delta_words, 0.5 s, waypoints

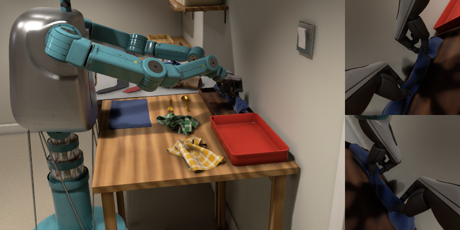R 250 541 1552, 24 97 5, 85 -23 47, 0, tips 14 37 125, 17 51 125, 6 45 63. L 233 556 1668, 23 97 5, -95 22 23, 0, tips 16 -36 125, 17 -51 125, 7 -45 62. Base. Camera 603, -1 37 93, 100 3 0

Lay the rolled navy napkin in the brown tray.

R right 4 down 11 away 1 tipright 2t502512496i503487495m500500500 L right 4 down 7 away 1 tipaway 1 tipright 2t501477491i504520490m500501501
